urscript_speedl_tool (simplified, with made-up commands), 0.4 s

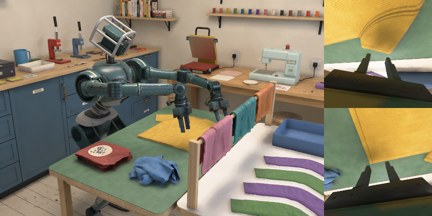R 120 655 1552, 18 98 -11, 53 0 85, 42. L 346 690 1730, 24 85 -46, 89 0 45, 42. Base. Camera 1534, 0 33 94, 100 0 0

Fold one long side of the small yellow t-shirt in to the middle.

right: speedl(in_tool([-0.039, -0.026, 0.105, 0.00, -0.09, 0.00]), a=5)
right: rq_move(158)
left: speedl(in_tool([-0.001, 0.003, 0.029, 0.02, -0.02, 0.02]), a=5)
left: rq_move(157)
set_base([0.000, 0.000, 0.000])
